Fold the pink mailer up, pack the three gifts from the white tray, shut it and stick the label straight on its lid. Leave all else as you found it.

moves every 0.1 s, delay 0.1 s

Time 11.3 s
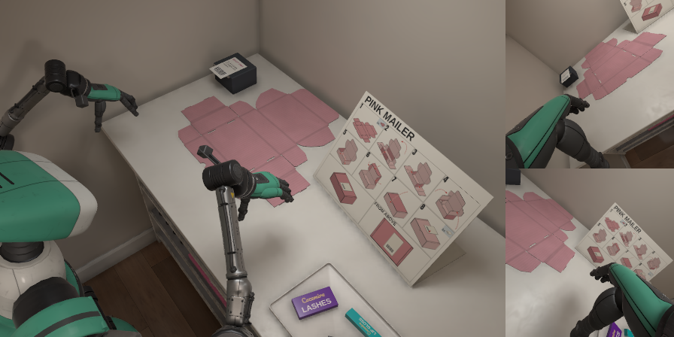C549 R497716411499600500580500560096t515488623i521606624m504606625r487607622l472604602e484706318 L394717487500600500420500440095t515512623i521394624m504394625r487393622l472396602e308720468

hold
R499495499 L499496499
R499487499e496501506 L498488499e499490499
R498477499501500499500e492498508 L498478499501500499500e497480497
R498470498e490491508 L498470499e495470495
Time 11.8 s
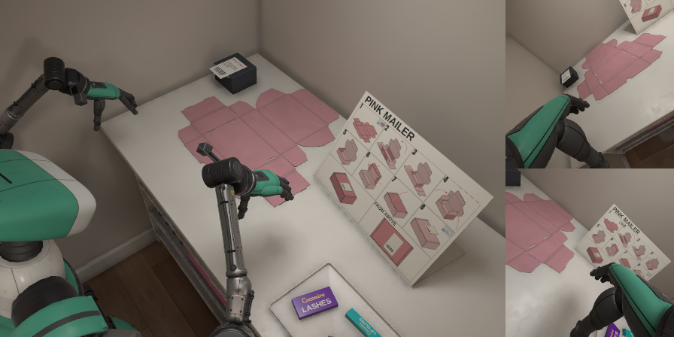C549 R497711411500600501580500561096t515488623i521606624m504606625r487607622l472604602e482705320 L394712487500600500420500440095t515512623i521394624m504394625r487393622l472396602e308715468

R498470498e490488509 L498470499e494465496
R500476500e490487508 L500475500e494468496
R501480501e490486506 L501479501e494470496
R501483500e490486504 L501482501e494473496
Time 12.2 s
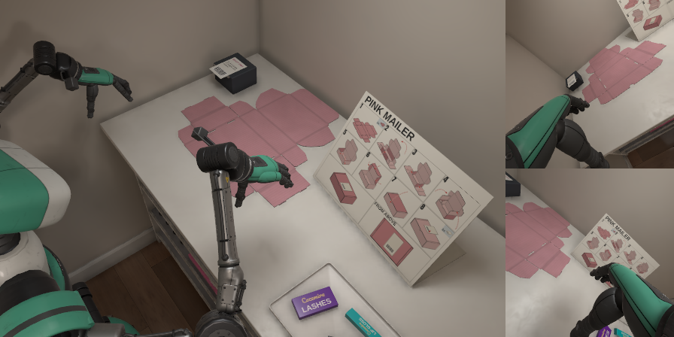C549 R497700410500600501580499561096t515488623i521606624m504606625r487607622l472604602e478699323 L394701487501600500420501440095t515512623i521394624m504394625r487393622l472396602e305702466

R501482500e490487505 L500481500e495473496
R501486500499500500500e489490506 L500485500e496477496
R501494501499500501500e490497506 L501493501499499500500e498486497
R501501501e493504505 Le500495499
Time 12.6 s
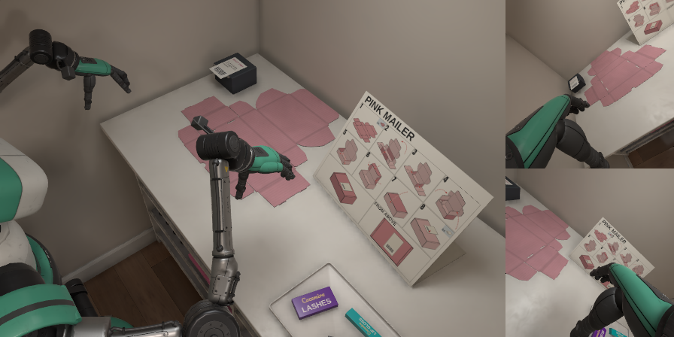C549 R497694410500600501580500561096t515488623i521606624m504606625r487607622l472604602e475696325 L394695487500600500420501440095t515512623i521394624m504394625r487393622l472396602e303693465

L502502501
hold
R500498500 L500498500
hold
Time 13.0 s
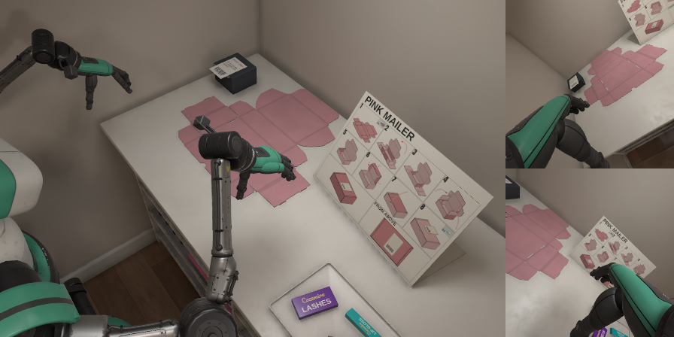C549 R498696411499600500580501561096t515488623i521606624m504606625r487607622l472604602e473697326 L394696488500600499420500440095t515512623i521394624m504394625r487393622l472396602e303692465

R498502502500499500500 L500502501500500501500
R498508507499498500500 L503508505500499501500
R497519516498495501500 L508519512499497502500e504501502
R494529525497493502500 L513530518497495503500
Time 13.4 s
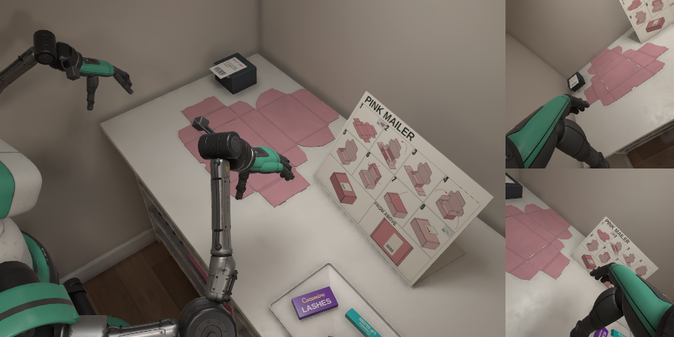C549 R497698412499600499578501562096t515488623i521606624m504606625r487607622l472604602e473697327 L395698489499600499421499439095t515512623i521394624m504394625r487393622l472396602e303692465

R492537531497491503500 L516537523496494503500
R491540534497489503500 L517541525497494503500
R491542535496489504500 L518543526497493503500
R491542535496489504500 L518543526497493504500
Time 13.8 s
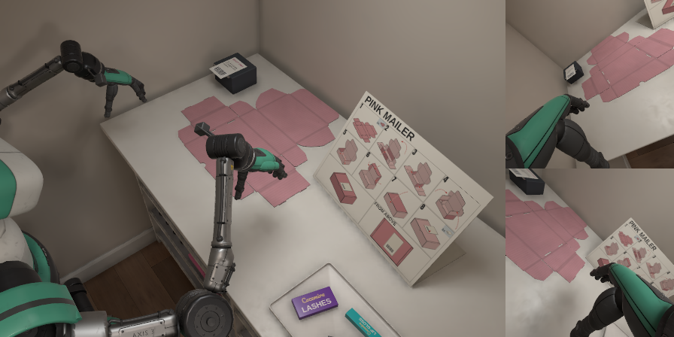C549 R493713425495600494569508572096t515488623i521606624m504606625r487607622l472604602e470702333 L402714498494600494426491433095t515512623i521394624m504394625r487393622l472396602e309696467

R491541534497489503500 L518542525497493504500
R491540532497490503500 L517540523498494503500
R492532526498492502500 L513533519498495502500
R495522519499494501500 L509523513499496502500
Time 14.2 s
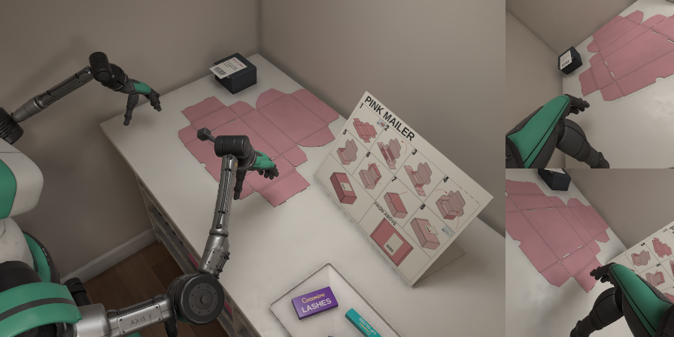C549 R490730438491599487557516581096t515488623i521606624m504606625r487607622l472604602e465704344 L409730507489599488433484428095t515512623i521394624m504394625r487393622l472396602e320706468

R497511510 L505512507
R499504503500499500500
L500500500
hold
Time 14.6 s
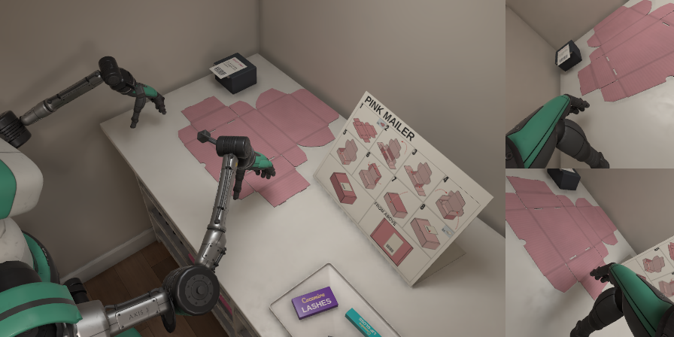C549 R489734442491599486554517583096t515488623i521606624m504606625r487607622l472604602e462705348 L411735509488598487435483426095t515512623i521394624m504394625r487393622l472396602e325708468

R500499500
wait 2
Le507512496
L500499500e514523492
Le519528489
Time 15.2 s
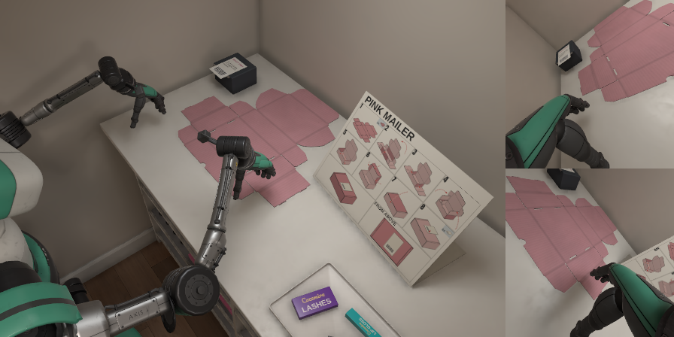C549 R489734442491599486554517583096t515488623i521606624m504606625r487607622l472604602e462705348 L411735510488599488435483426095t515512623i521394624m504394625r487393622l472396602e325710467

Le521527487
Le524526486
Le526525485
L500500500e526522485
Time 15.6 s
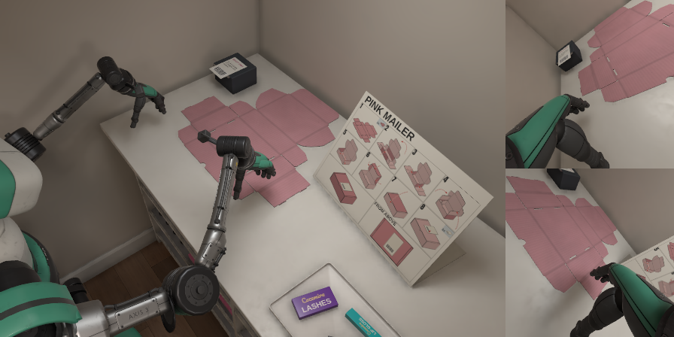C549 R489734442491599486554517583096t515488623i521606624m504606625r487607622l472604602e462705348 L411735510489599487435483426095t515512623i521394624m504394625r487393622l472396602e336724460

L500500500e518513490
hold
hold
hold
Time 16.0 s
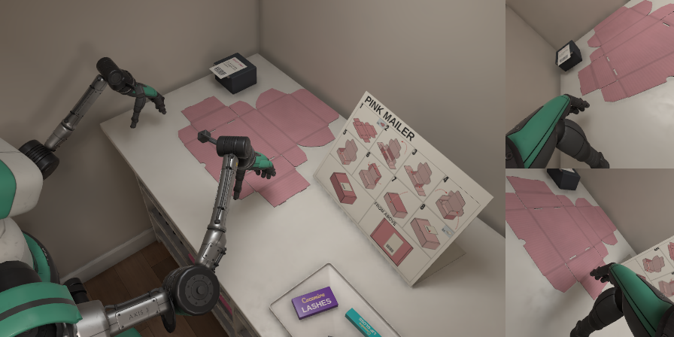C549 R489734442491599486554517583096t515488623i521606624m504606625r487607622l472604602e462705348 L411735510488598487435483426095t515512623i521394624m504394625r487393622l472396602e341727458

hold
B501501499
B504509492
B510522480
B517536467
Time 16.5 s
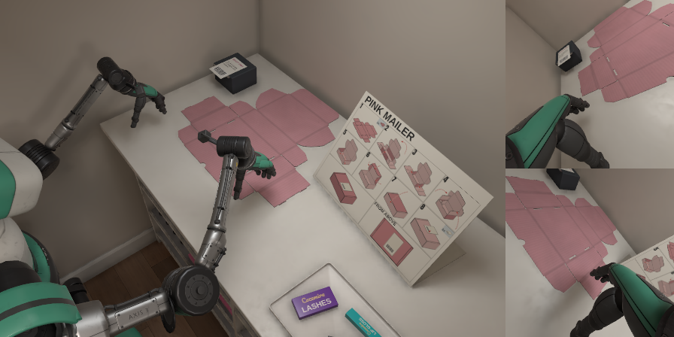C549 R489734442491599486554517582096t515488623i521606624m504606625r487607622l472604602e462705349 L412735510488599488435483426095t515512623i521394624m504394625r487393622l472396602e341727459

B522546458
B525552453
B525552452
B523547457
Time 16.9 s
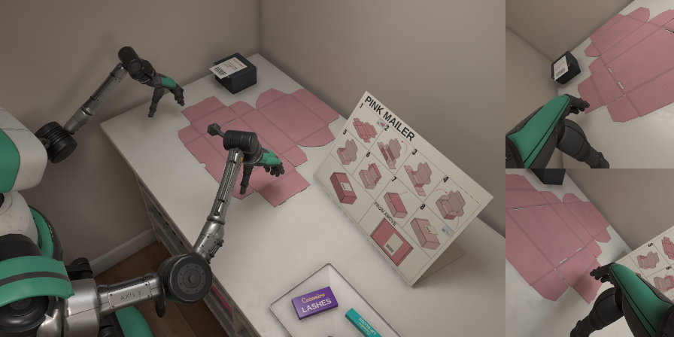C549 R495734446490599487563517576096t515488623i521606624m504606625r487607622l472604602e458705356 L426735523487598489427483434095t515512623i521394624m504394625r487393622l472396602e350727479

B518537465
B512524478
B505511490
hold
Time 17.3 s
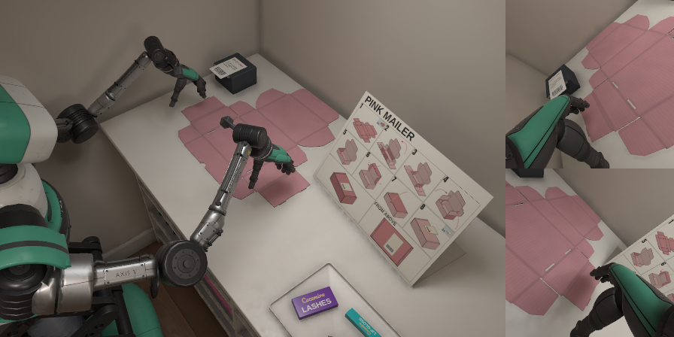C549 R502735450488599488571517569096t515488623i521606624m504606625r487607622l472604602e456705363 L441736533486598490420482442095t515512623i521394624m504394625r487393622l472396602e361727497

hold
hold
hold
hold
